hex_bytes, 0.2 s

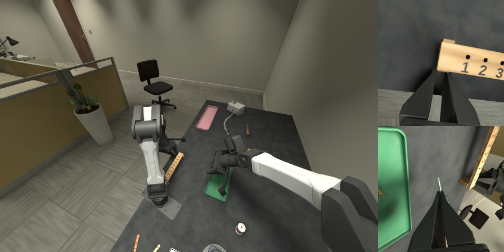R 93 576 354, -58 72 38, -79 -62 -3, 3. L -71 640 505, 33 93 -15, -40 -1 -92, 13. Camera 657, 0 63 78, 100 0 0

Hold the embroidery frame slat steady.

7ED8B98727607BE65CFFF800800800800800800F65
